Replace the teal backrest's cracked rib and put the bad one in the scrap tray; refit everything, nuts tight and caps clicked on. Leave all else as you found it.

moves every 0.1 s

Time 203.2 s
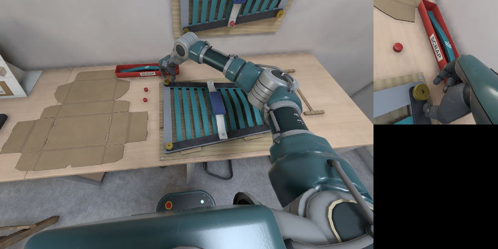C560 R475623388500600500423500563023t515520624i515573625m506543574r490540566l479539559e557573319 E494560

R460498469e487499503
R488498454e517501496
R515498461t514509501e536502490
R538500497500501500500t506506500e533499491
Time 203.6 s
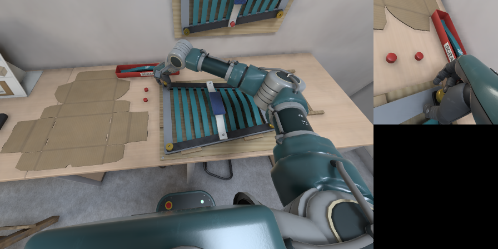C560 R475622375500600501423499563023t516520624i515573626m506543574r490540566l479539559e562573319 E494560

R537501529t501501500
R509500544
R484501539
R460499502t499500500
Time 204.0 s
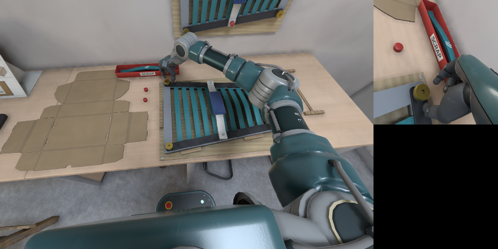C560 R475623388500600499423500564024t515520624i515574626m506543574r490540566l479539559e558572320 E494560

R461497470
R487497455
R515498461t513509501e535501491
R538500497t505505500
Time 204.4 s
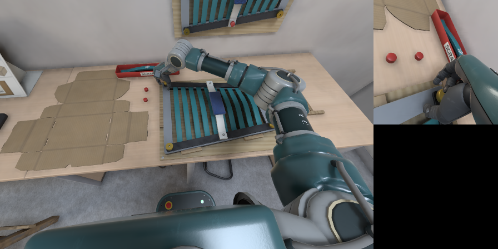C560 R475622375500600501423500563023t516521625i515574626m506543574r490540566l479539559e562573319 E494560

R537500529t501501500
R509500543t499500500
R484501539
R459499502
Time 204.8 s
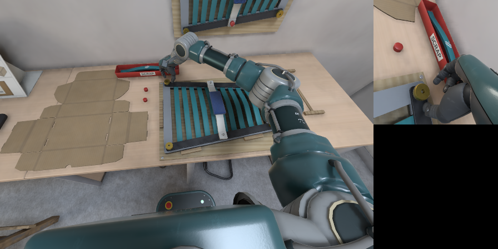C560 R477623388500600499423500563023t516521625i515574626m506543574r490540566l479539559e558572320 E494560

R460498470
R487497454e517501496
R515498460t513508500e536499491
R538499497
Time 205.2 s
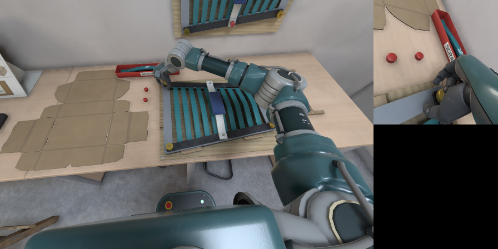C560 R473622375500600500423500563024t515520625i515574626m506543574r490540566l479539559e562572319 E494560

R537500529t501501500
R509500544t499500500
R484501539
R459499502i499496499
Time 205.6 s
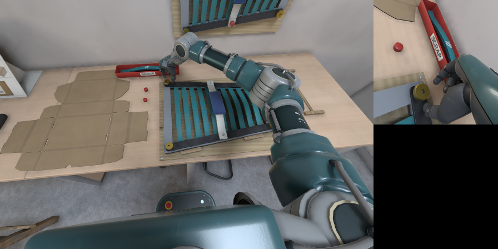C560 R477623388500600499423500563023t515521624i515574626m506543574r490540566l479539559e558571320 E494560

R460497470i500499500
R487498455
R515498460t513508501e536499491
R538500497e534497491
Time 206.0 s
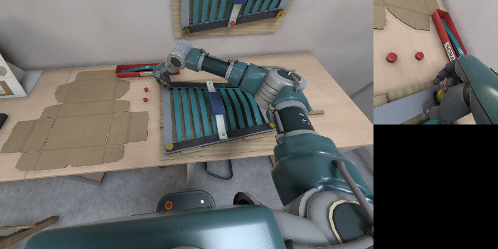C560 R475622374500600500423500563023t515520624i515574626m506543574r490540566l479539559e562572319 E494560

R537499529t501501500e513496497
R509501543
R484500539i498492499
R459499502i499496499
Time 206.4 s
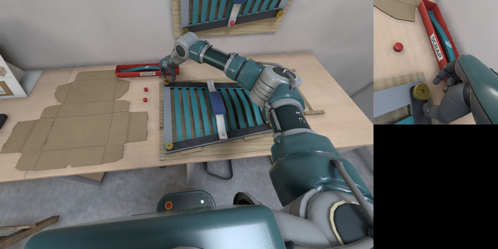C560 R475623388500600499423500564023t515520624i516573626m506543574r490540566l479539559e558571320 E494560

R460498473i499499500
R487498472
R512498486t514508501
R518499500t510510500
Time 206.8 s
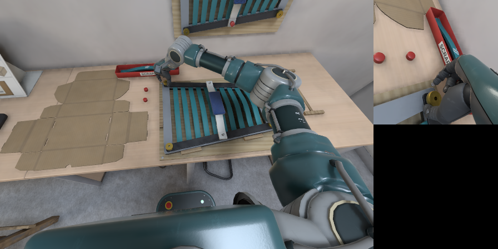C560 R474622381500600500423500564024t516520625i515574626m506543574r490540566l479539559e559571320 E494560

R510501502t502503500
Rt499500500
R499499499t498499500
hold
R499499499t499499500
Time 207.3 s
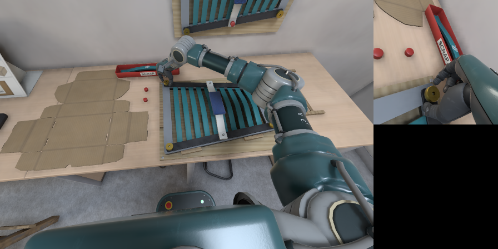C560 R475622381500600500423500564022t516521625i515574626m506543574r490540566l479539559e560572319 E494560

Rt499503500i500496500
Rt499505500i500494500
R499500499t500505500i500493500
Rt500505500i500493500
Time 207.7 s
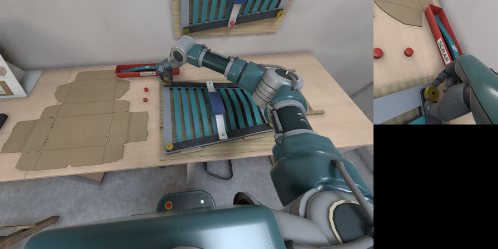C560 R475622382500600500423500564016t515525625i515569626m506543574r490540566l479539559e560572319 E494560

Rt500505500i500493500
Rt500501500i500497500
Rt501515495i502483494m500500499r500500499l500500499
R500500499t503531488i505469486m501500497r500500497l500500497
Rt505541480i508461478l501500497
